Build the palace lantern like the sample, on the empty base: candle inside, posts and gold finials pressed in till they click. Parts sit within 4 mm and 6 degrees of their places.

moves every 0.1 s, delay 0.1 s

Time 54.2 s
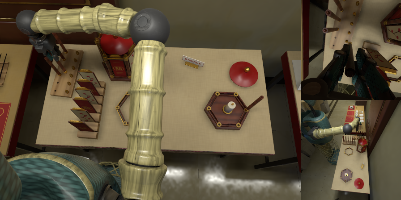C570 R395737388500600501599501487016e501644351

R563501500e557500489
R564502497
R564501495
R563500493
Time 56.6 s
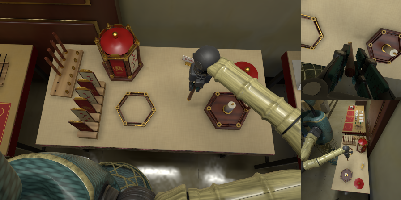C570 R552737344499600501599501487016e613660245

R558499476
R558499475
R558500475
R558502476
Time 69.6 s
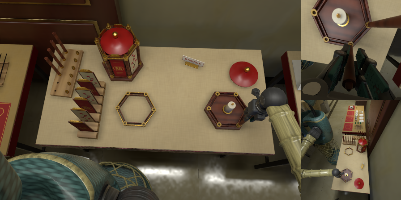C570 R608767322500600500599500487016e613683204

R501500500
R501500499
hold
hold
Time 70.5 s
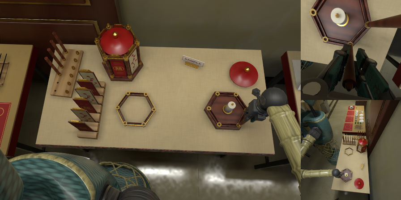C570 R608767322500600500599500487016e614683205

R499505500
R499504500
R499504500
R499505500
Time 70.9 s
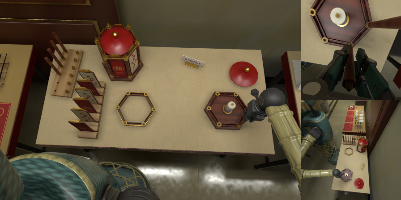C570 R608770322500600500599500487016e614682206

R499505500
R499507499
R500510499
R501512499
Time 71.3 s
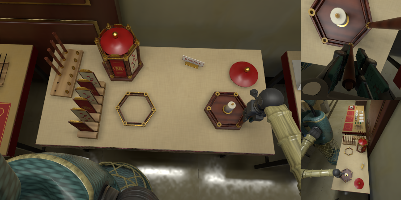C570 R608770322501600500599499487017e614682206

R499510500
R499507500
R499505500
hold
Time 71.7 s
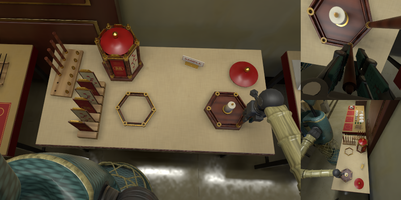C570 R608771322501600500599499487016e614682206

hold
R499501500
R499499500
R499498500
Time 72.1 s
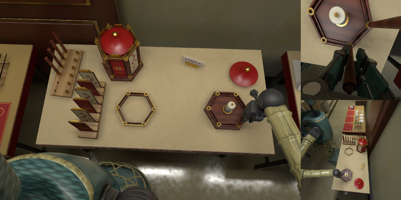C570 R608771322501600500599499487016e614682206

hold
hold
hold
R498498501500500500519
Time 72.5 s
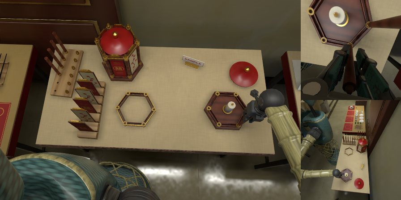C570 R608771322500600500599500487016e614682206

hold
hold
hold
hold
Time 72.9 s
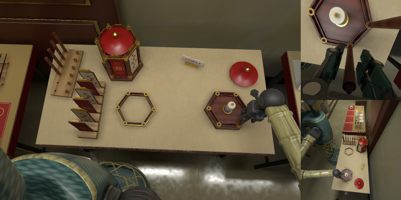C570 R608771322500600500599500487036e614682206

hold
R499494500
R499483500
R499473500
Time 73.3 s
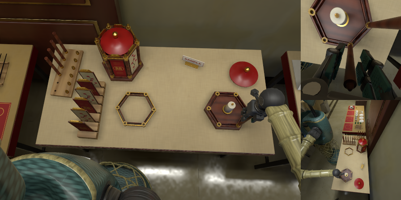C570 R608766322500600500599500487036e614683205

R499469499
R499468499
R497466501
R486468504
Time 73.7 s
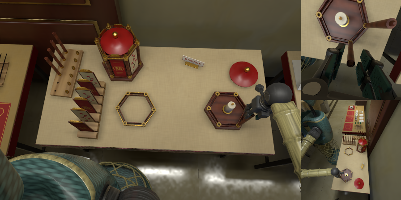C570 R607753322500600500599500487036e613684203

R469471510
R453477515
R443484518
R439491519
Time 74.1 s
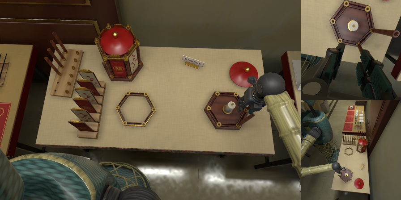C570 R587743328501600500599499487036e615678211

R438495519e504480537
R438498519
R438500519
R440500519
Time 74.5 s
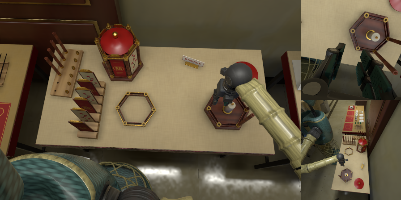C570 R564742335501600500599499487036e615668229

R440501519
R441501518
R439500519e489480556
R438500519
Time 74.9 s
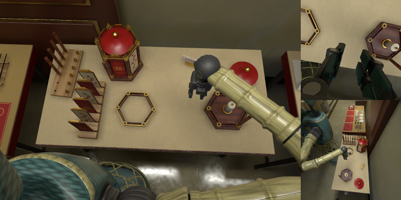C570 R535742344501600500599499487036e611658253

R438500519
R438500519
R440500519
R440500519e471489558
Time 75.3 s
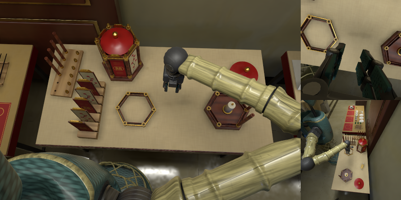C570 R509742352502600500599498487036e601649279

R439500519
R438501519
R438500519
R439500519e459495550
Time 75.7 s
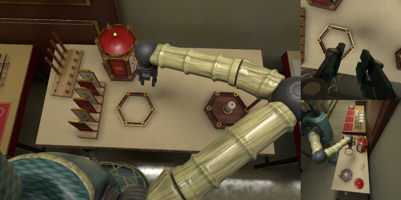C570 R486742359502600500599498487036e584644304

R439500519
R440500520
R440500519
R440500518e453503539
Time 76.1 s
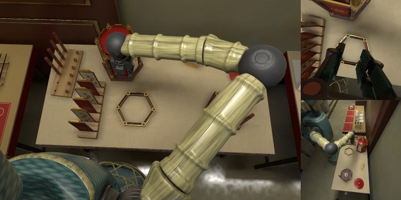C570 R460742367501600499599499486036e563642324

R440500519e452505536
R440500519501500502500
R440501519
R439500519
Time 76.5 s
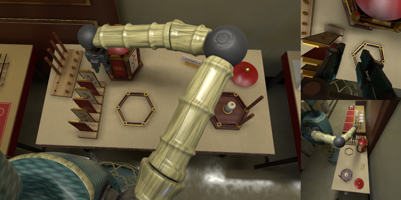C570 R434742375500600500599500486036e541644339

R439500519
R440500519
R441500519e446511520
R440500519
